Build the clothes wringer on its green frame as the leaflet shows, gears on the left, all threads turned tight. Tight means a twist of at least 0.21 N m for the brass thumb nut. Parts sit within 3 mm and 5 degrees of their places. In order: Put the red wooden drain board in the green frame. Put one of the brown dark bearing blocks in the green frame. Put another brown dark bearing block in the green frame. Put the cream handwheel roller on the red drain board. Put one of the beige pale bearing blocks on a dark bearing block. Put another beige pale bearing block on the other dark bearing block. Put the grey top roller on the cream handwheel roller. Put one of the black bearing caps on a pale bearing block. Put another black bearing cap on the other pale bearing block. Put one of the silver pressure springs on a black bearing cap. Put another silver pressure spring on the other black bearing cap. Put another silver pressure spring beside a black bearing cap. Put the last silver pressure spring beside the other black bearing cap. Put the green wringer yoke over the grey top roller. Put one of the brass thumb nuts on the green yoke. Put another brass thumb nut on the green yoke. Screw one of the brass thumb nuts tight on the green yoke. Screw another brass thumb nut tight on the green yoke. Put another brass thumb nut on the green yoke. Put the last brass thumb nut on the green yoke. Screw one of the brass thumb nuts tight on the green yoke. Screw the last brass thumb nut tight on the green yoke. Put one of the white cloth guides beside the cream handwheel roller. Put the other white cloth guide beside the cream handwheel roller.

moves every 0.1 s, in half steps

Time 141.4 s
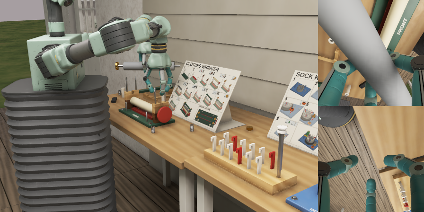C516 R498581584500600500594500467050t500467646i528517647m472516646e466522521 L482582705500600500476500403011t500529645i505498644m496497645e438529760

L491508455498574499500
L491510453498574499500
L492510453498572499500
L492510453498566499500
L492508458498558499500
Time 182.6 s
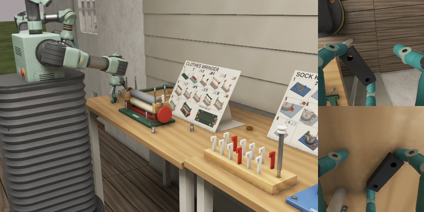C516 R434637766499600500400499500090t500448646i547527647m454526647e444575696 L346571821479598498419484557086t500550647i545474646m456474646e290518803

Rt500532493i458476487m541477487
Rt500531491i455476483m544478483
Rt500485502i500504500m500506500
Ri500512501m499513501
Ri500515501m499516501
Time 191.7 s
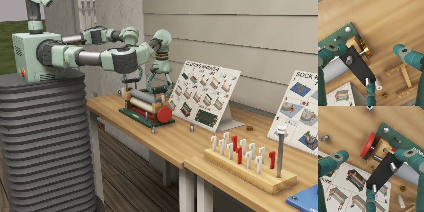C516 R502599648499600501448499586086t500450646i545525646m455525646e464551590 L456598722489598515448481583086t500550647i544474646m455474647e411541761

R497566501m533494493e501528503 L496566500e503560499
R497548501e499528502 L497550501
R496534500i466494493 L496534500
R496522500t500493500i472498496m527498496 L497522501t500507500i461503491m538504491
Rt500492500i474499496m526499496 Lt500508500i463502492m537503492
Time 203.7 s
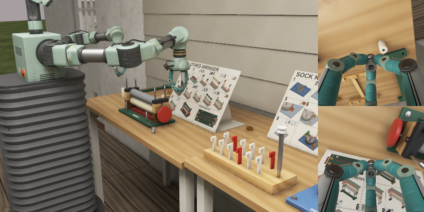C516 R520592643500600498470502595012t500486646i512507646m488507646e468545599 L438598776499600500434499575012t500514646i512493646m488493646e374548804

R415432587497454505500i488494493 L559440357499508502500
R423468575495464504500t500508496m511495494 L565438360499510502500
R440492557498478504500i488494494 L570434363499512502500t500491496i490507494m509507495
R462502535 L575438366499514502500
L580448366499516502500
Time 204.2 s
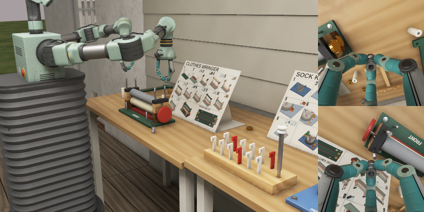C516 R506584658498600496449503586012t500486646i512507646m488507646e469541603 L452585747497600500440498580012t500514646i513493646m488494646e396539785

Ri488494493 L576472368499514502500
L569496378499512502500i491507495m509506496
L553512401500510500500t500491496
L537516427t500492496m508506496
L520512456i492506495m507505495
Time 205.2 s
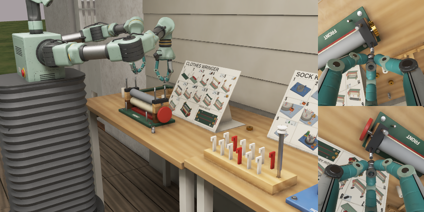C516 R505584658498600496449502586012t500486646i512507646m488507646e469541603 L467585720495600500448498585012t500514646i513493646m488494646e411536759

R496498498 L496498500
R496502495501500498500 L493502501501500498500
R494506495502500496500 L489504503i488509493
R492508494501500494500 L488506505
R492508494501498494500 L488506505501498498500
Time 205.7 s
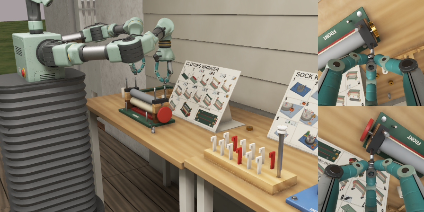C516 R505586657499600497449503586012t500486646i512507646m488507646e469542601 L466586720496600500448498585012t500514646i513493646m488494646e411537760

R492506494 L491506504
R496504495502500496500 L495504502
R496506498 L496506500
R497508501 L496508500t500489495i488508493m511507494
R496510500 L496512500
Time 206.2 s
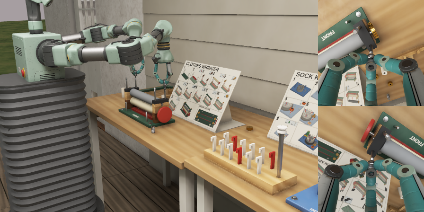C516 R505588657502600497449503586012t500486646i512507646m488507646e468544599 L466587721496600500447498585012t500514646i513493646m488494646e410538761

R496510500 L497512501e502518496
Le504518497
L496502500t500490495i489508494m510507495
Li490508494
Lm509507495
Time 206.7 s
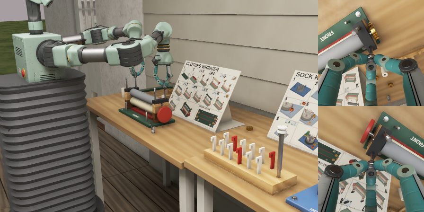C516 R505589657502600497449503586012t500486646i512507646m488507646e468545599 L466589721496600500447498585012t500514646i513493646m488494646e411540761

hold
Lt500491496i491507495m508506495
R497508501 L497508501
R496522503 L497522501i492507495m507506495
R496542503 L497544501
R496556503 L496558500t500492496i492506495m507505496
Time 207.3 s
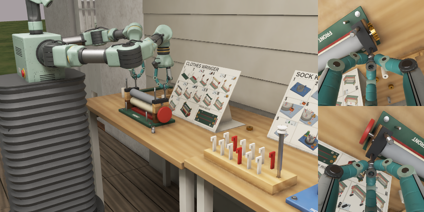C516 R505594657502600497449503586012t500486646i512507646m488507646e468547599 L466594721496600500447498585012t500514646i513493646m488494646e411543761

R497554501 L496556500t500491496i491507495m508506496
R497544501 L496544500t500490495i490507494m508506495
R497530501 L497530501m509506495
R496522500i488495494m510494494 L495524502t500491496i491506495m508506496
R496514500t500503499i495498498m505497498 Lt500496498i496503498m503503498
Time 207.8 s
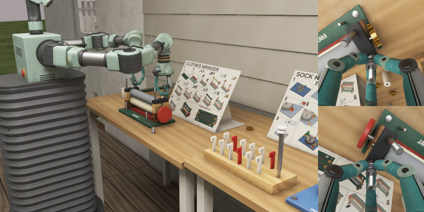C516 R505603657502600497449503586012t500486646i512507646m487507646e468553598 L466603721496600500447498585013t500514646i513493646m488494646e411549762

Rt500499500i501500500m500501500 L496506500t500501500i501500500m499500500
Rt500498500i502500500m499501500 L497500501t500502500i502499500m499499500
Rt500497500i503501500m498502500 Lt500503500i503499500m498499500
Rt500496500i503502500m497502500 Lt500504500i503498500m497498500
Rt500493500i506504500m494504500 Lt500506500i506497500m494496500
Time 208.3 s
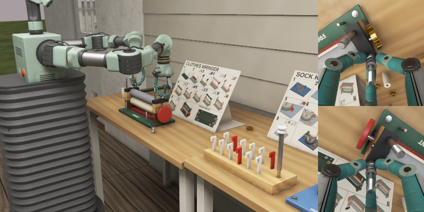C516 R505604657502600497449503586020t500482646i516508646m485509646e468553598 L466603721496600500447498585020t500519646i516491646m485492646e411550762

Lt500505500i505497500m494496500
Lt500504500
Li502498500
hold
Rm499500500
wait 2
R497478501 L496476500
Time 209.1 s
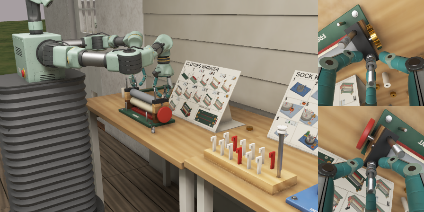C516 R505603657502600497449503586031t500477646i520511646m479512646e468553598 L466603721496600500447498585032t500524646i521488646m480488646e411550762

R497454501 L496452500
R497422501 L496418500
R492404503500498500500 L493398505501498498500
R465398516499490502500 L475390532502486496500
R433406535499480502500 L453392566503472495500
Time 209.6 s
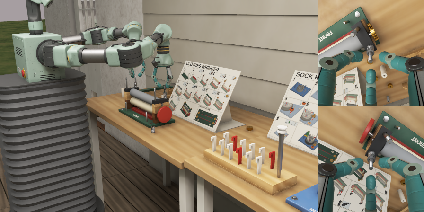C516 R504590657502600498448503585031t500477646i520511646m479512646e468546599 L465588722497600501446498584032t500524646i521488646m480488646e410539763

R394434558499474502500 L430406601503462495500
R371466573499474502500 L414422620505460496500e428466607
R361494584499476502500 L410442623504464497500
R361508586499476502500 L415458614504468497500
R372522583501476503500 L433472592504474497500
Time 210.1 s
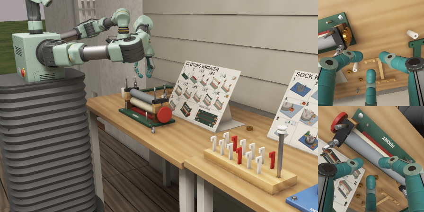C516 R479582672502600497433503574031t500477646i520511646m479512646e471542607 L449573745500600503426499567032t500524646i521488646m480488646e395532784

R386530574501478503500 L449482568503482499500
R410530557501482503500 L471490539
R433526540501488503500 L485494517500496500500
R462514521
hold
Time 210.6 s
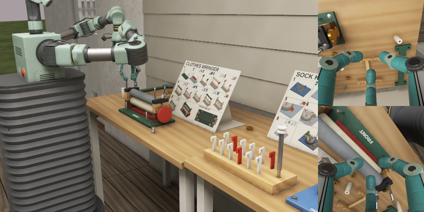C516 R462588684501600497425502566031t500477646i520511646m479512646e474548619 L443571754501600503420499561032t500524646i521488646m480488646e388531791

R494500504500498500500
R496498500
hold
hold
L497498501 B500499497
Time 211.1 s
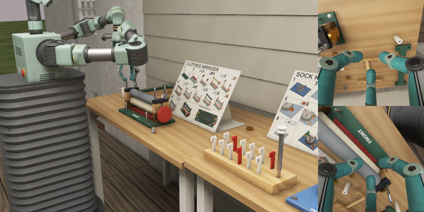C516 R461588684501600497424502565031t500477646i520511646m479512646e474548620 L443571754501600504420499561032t500524646i521488646m480488646e388531791

B501498487
B502495472
B503493456
B504490442
B505488432
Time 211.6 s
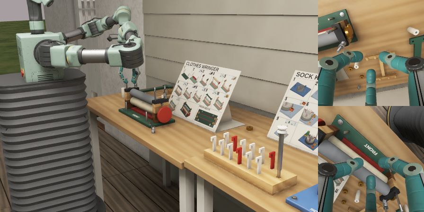C516 R464588667501600497434503575031t500477646i520511646m479512646e469548604 L456571738502600503429499571032t500524646i521488646m480488646e402531785

B505487425
B505486421
B505486420
B505486423
B504488429
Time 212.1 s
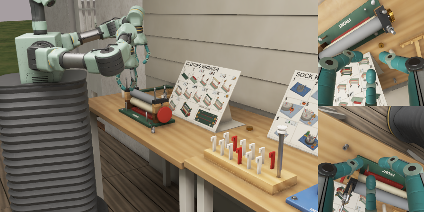C516 R464588634500600497454502589031t500477646i520511646m479512646e452548569 L473571705502600503448498586032t500524646i521488646m480488646e435531761

B503490438
B503492451
R497496505 B502494465
B502496481
B501499490
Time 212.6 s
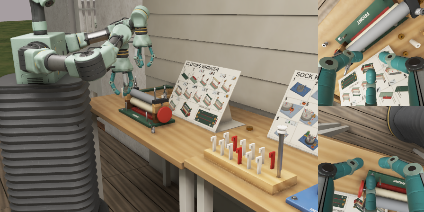C516 R459588613500600498468502595031t500477646i520511646m479512646e437548552 L479571682503600503462498593032t500524646i521488646m480488646e450531744

B504500486
B506499471
B510498455
B513497443
B515496433
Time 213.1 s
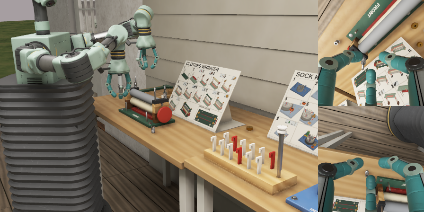C516 R456588599499600497481503598031t500477646i520511646m479512646e428548543 L485571665503600502475499597032t500524646i521488646m480488646e463531732

B516496425
B517496421
B518496420
B517496424
B515496430
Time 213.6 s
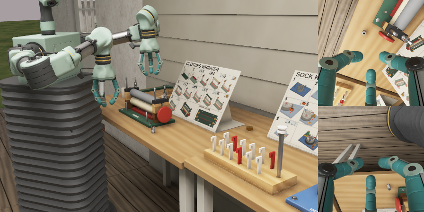C516 R444588572499600498508502600031t500477646i520511646m479512646e402548525 L489571628503600501502498600032t500524646i521488646m480488646e485531699

B513497439
B511497451
B508498465
B504499482
hold
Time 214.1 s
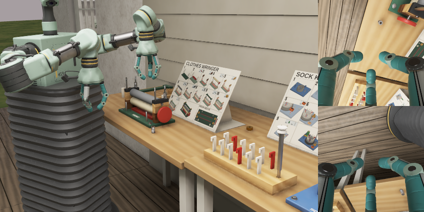C516 R435589560498600498521502598031t500477646i520511646m479512646e385548518 L487571610504600501515498599032t500524646i521488646m480488646e494531677

hold
hold
hold
hold
R511506514500494500500 L511498517500494500500
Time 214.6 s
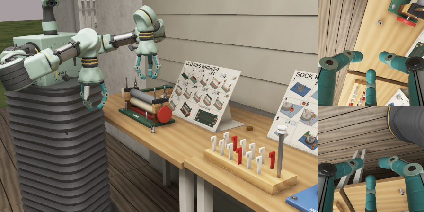C516 R435588561498600498520502598031t500477646i520511646m479512646e385548519 L488571610504600501514499599032t500524646i521488646m480488646e493531677

R525514535500486500500t500499500i501501500 L523496539499488497500
R546528564500472500500 L546492573497480496500
R565538585500460500500 L563490597496472495500t500501500m499499500
R581552602502440501500 L578490621496464495500
R589560611503424499500 L586488631496460495500
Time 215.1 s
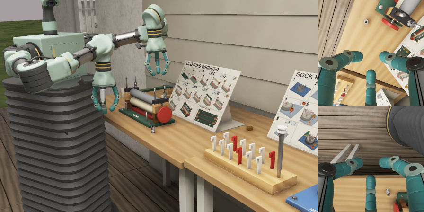C516 R447596575498600498494502600032t500476646i521512646m479512646e399551525 L499570627506600500497501600033t500525646i521488646m479488646e496531692

R592568614503410499500 L586486639496458495500
R594570615504406497500m499501500 L585484642496458495500
R595572614504412497500 L579482644495458493500
R596572612504424497500 L577478645495460493500i501500500
R595574609501436498500 L571476646496462494500
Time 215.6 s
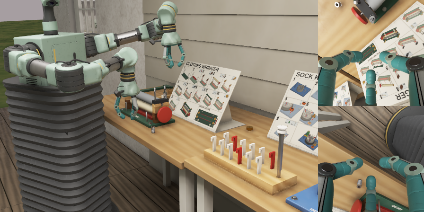C516 R467611599499600499437500578033t500476646i521512646m478512646e421556544 L517567656510599498467506594033t500525646i521488646m479488646e494532719

R593574608501444498500 L568474647496464495500
R588570601502452496500 L564472647496468495500
R577564591502460496500e555540609 L561470648496470495500
R560550571502470496500 L559470649496472495500
R543536551501480498500 L559472649497472496500
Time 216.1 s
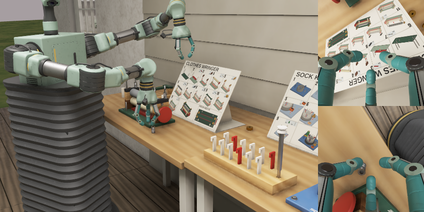C516 R484625618499600500416499554033t500476646i521512646m478513646e435563566 L531561688513599497447510584034t500525646i522488646m479488646e486531740

R524518528501488498500 L560482650497472496500
L560492650495472497500t500501500i500499500m499500500
L561510648495470497500
L560528645494468495500
L559556636496466495500
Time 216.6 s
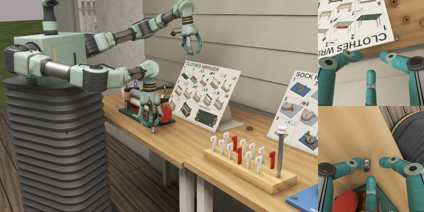C516 R487627621500600500414500551033t500476646i521512646m478513646e437564571 L545563719516599495430514570035t500526646i522487646m478488646e479533751

L557578626494464495500
L553602608493464496500
L550618591494464495500
L544634572494466495500
L539644556494466495500i501500500
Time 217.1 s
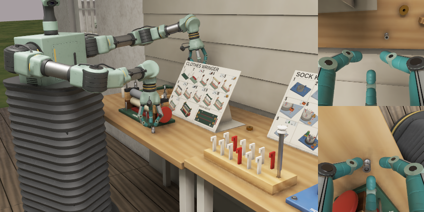C516 R487627621500600500414500551033t500476646i521512646m478513646e437565571 L557587740519598495415519550035t500526646i522487646m478488646e477543756

L533652541491468495500
L527654530491468495500
L522646518491472495500
L518632509493476496500
L512604504495482497500
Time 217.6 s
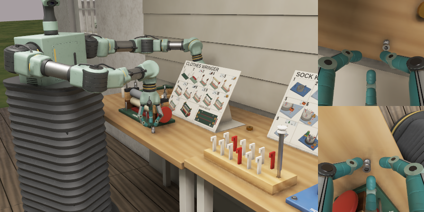C516 R487627621500600500414500551033t500476646i521512646m478513646e437565571 L563617746522597494407523530036t500526646i523487646m478488646e478555754

L507576499496486498500
L503542499
L499518497
hold
hold
hold
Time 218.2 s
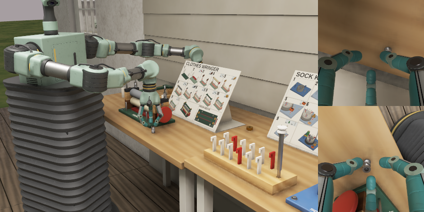C516 R487627621500600500414500551033t500476646i521512646m478513646e437565571 L564626746523597494406524525036t500526646i523487646m478488646e480560752

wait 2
R496498498 L496494495
L494494495
R496498495
hold
R496498498 L496496498
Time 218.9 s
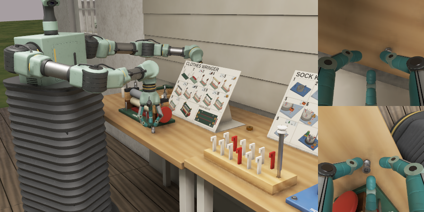C516 R487627620500600500414500551033t500476646i521512646m478513646e436565571 L564625745523597494406524525036t500526646i523487646m478488646e479560752

hold
hold
R501490507500498500500 L484488510500498500500
R506484514500496500500 L471482521500494500500
R510490521501494498500 L470488536
R509500522501494498500 L479502541498494499500
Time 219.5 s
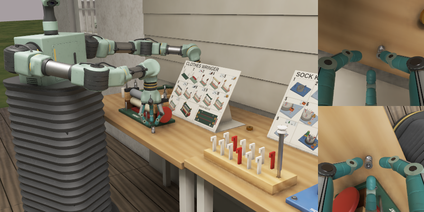C516 R488626622500600500413500550033t500476646i521512646m478513646e437563573 L561624748523597495406524523036t500526646i523487646m478488646e477559756

R505506516 L491508531
R501504507500498500500
R499500502 L496498503501498498500
hold
hold
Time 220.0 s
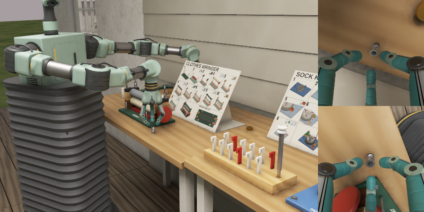C516 R489627624500600500412500548033t500476646i521512646m478513646e438564575 L560625752524597495405524521036t500526646i523487646m478488646e475559758

L496496498500500500500
hold
hold
hold
R498510499 L495512497
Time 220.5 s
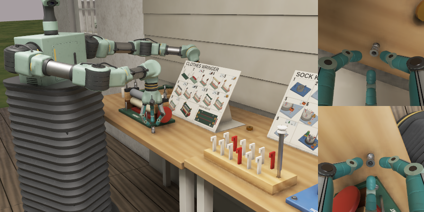C516 R489627624500600500412500548033t500476646i521512646m478513646e438564575 L561625752524597495405524521036t500526646i523487646m478488646e476559757

R499524502 L494526495
R499534502 L494538495
R499534502 L496538498
R498526499 L496532498
R496520498 L496522498
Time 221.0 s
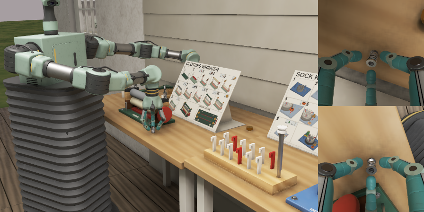C516 R489634625500600500412500548033t500476646i521512646m478513646e438568576 L560633752523597495405524521036t500526646i523487646m478488646e476562756

L495512497
hold
hold
Rt500503500i497498500m503498500 Lt500496500i497502500m503501500
Rt500510500i491495500m509495500 Lt500489500i490506500m510505500
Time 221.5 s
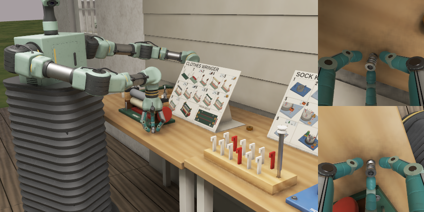C516 R489635625500600500412500548030t500477646i520512646m479512646e438569576 L560634751524597495405524521032t500524646i521488646m479488646e476563756

Rt500507498i490494496m510494496 Lt500493497i490506496m509505496
Rt500501500i498499500m502499500 Lt500498500i498501500m501501500
Rt500501500i498499500m502499500 Lt500497501i497502501m502502501
Rt500514494i484491491m516491491 Lt500499502i499500502m500500502
Rt500526485i469482477m531482477 Lt500496501i497502501m503501501
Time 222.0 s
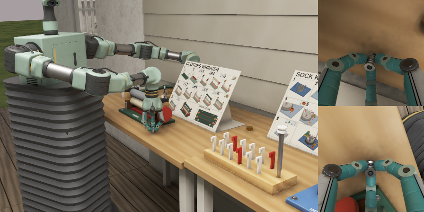C516 R489635625500600500412500548012t500485645i511507644m488507644e438569576 L560634751524597495405524521017t500517647i514492647m485492646e476563756

Rt500529480i466480468m534480469 Lt500492497i490506495m510505496
Rt500527481i469481472m531482472 Lt500481490i477513485m522513486
Rt500527482i472482475m528482475 Lt500479487i473515480m526515481
Rt500526483i473483476m525480477 Lt500485491i480511486m519511487
Rm524479477 Lt500489494i484509490m515507491
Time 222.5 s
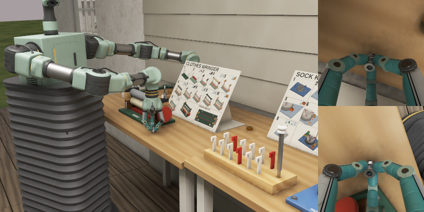C516 R489635625500600500412500548009t500485645i509507643m492509643e438569576 L560634751524597495405524521011t500513645i512493646m488494645e476563756

Ri473482477m524479478 Lt500490495i485509491m513506492
Ri474482477 Lt500490495i486508492m513506493
hold
Rm523479478 Lt500490495m513505493
hold
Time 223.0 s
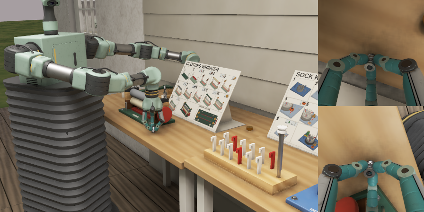C516 R489635625500600500412500548009t500485645i509506643m491508643e438569576 L560634751524597495405524521012t500514646i512493646m488493645e476563756

R497488501 L496486498t500491495
R497472501m523478478 L496468498
R492446494 L489440499500502500500
R481420479498504499500 L475410501502506501500
R469402455496506498500 L456384502504512502500t500489495i484508491m514506493
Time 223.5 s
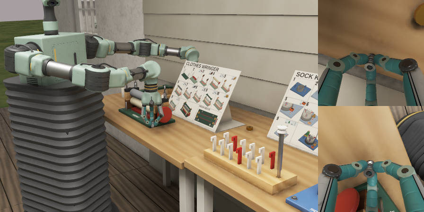C516 R488626623500600500413500549009t500485645i509506643m491508643e438565574 L558625752523597494406524523012t500514646i512493646m488493645e475560758

R454394432496508498500 L444364500504516502500i484509490m514506492
R444394411498508499500t500527482m522477478 L437354495504520502500
R436398400e453440399 L434352489504522502500i485509491
R434402397500506500500 L431354481505524503500t500490495i485508491m513506493
R431404397498506499500i475482478 L429358473504524505500
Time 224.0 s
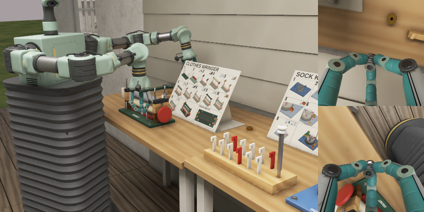C516 R476605604502600499415502553009t500484645i509506643m490507643e430551555 L546596750522597495410522538012t500514646i512493646m488493645e465550769

R435408404498506499500 L429362459506528505500i486507491m513505493
R437414412497506501500 L425370444506532505500i486508492m512505494
R447430428499506502500 L425384423506536505500t500491496
R458446447 L423406400506538505500t500490495i485508491m513505493
R472464468500504500500t500529481 L427432380505542507500e527476473
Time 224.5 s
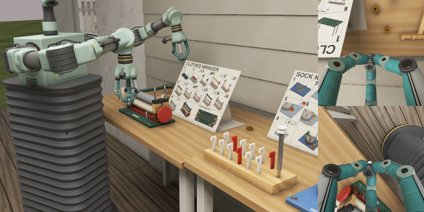C516 R465590589502600498418503557009t500484645i509506643m490507643e417540540 L530572736517598494421517559012t500514646i513493646m488493645e464546770

R484480483 L431460362505544507500e537480467
L435482355505546507500
Ri476482479m522477479 L437496351505546507500
L441510351505548507500
L445520353504552506500
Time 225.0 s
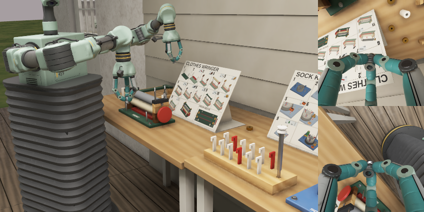C516 R464588587502600497418503557009t500484645i509506643m490506644e415538538 L517570706511599494444511582012t500514646i513493646m488493645e472542762

L451532358504554506500
Ri477483480m521477479 L456538370501552507500
L465538392502544505500
L476530420500534504500
Rt500528481i478483481 L483520449499524502500
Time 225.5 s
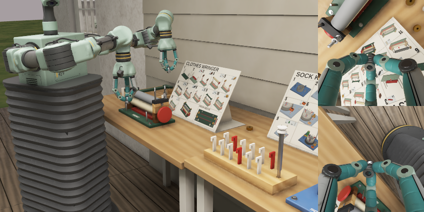C516 R464589587502600497418503557009t500484645i509506643m490506644e415538538 L510577682505600494473507596012t500514646i513493646m488493645e483545748

hold
hold
L496498498
Rt500529480i478482481
R498498499
hold
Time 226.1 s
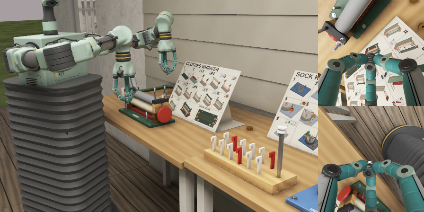C516 R464588587502600497418503557009t500484645i509505643m490506644e415538538 L509578680504600493477508597012t500514646i513493646m488493645e484546746

hold
L497498501
Ri479482482m521477480
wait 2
B500500501
B496501510
